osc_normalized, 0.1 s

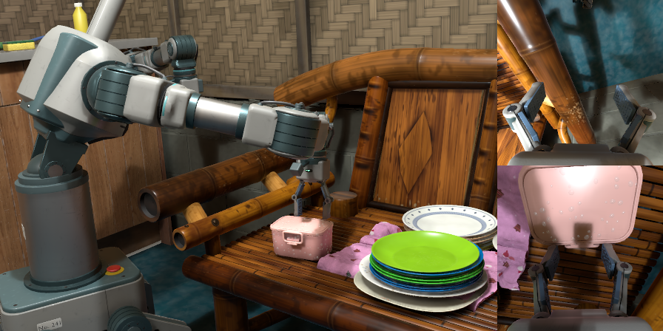R 572 -222 85, -14 -8 -99, -54 84 0, 63. L 423 160 281, 0 0 -100, 0 100 0, 96. Base. Camera -200 -1374 577, 45 86 -25, 87 -48 -7

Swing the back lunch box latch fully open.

[0.000, 0.000, 0.000, -0.003, 0.003, 0.001, -0.14, 0.001, 0.002, -0.001, 0.000, 0.000, 0.000, -1.00, 0.000, 0.000, 0.000]
